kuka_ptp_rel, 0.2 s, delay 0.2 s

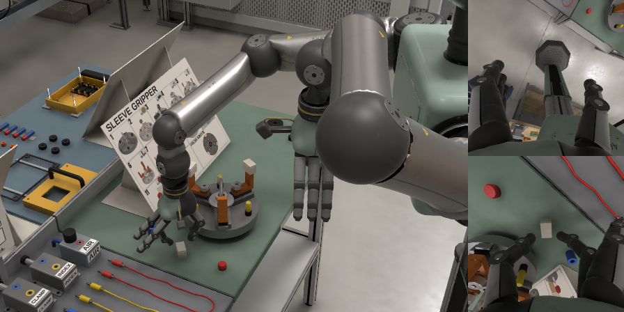R joints 79 17 -103 65 -71 -3 121, 596 -124 57, -1 0 -100, 95 32 -1, 34, tips 0 -26 145, 23 101 131, 0 25 147, -23 102 130. L joints 134 38 -87 140 -80 45 -73, 311 130 439, 0 0 -100, 0 -100 0, 126, tips 0 76 145, 23 -74 147, 0 -74 147, -23 -74 147. Torso joints 872. Base. Camera 386 990 1119, 5 -81 -59, -100 -6 -1

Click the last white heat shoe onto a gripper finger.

R: PTP_REL {A1 -1.23, A2 0.10, A3 -0.14, A4 -0.54, A5 1.69, A6 -0.67, A7 -0.69}
R: GRIP(34.2)
